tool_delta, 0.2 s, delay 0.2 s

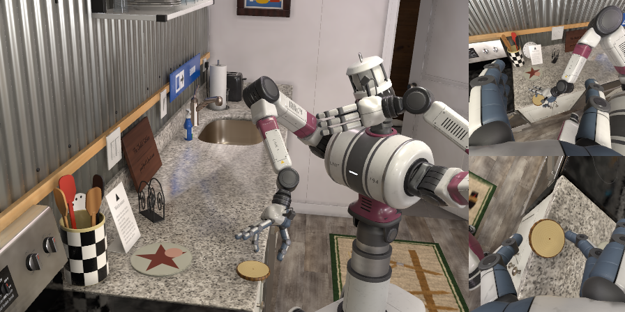R 124 829 1397, -27 78 -56, -84 -48 -26, 72, tips 0 -51 145, 23 103 129, 0 38 147, -23 103 129. L 281 395 1376, -84 35 41, 46 7 89, 126, tips 0 76 145, 23 -74 147, 0 -74 147, -23 -74 147. Camera 1819, 1 35 94, 100 -3 0

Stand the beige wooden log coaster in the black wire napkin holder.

R513455511455498478472t500514500i500499500m500485500r500501499 L500500500
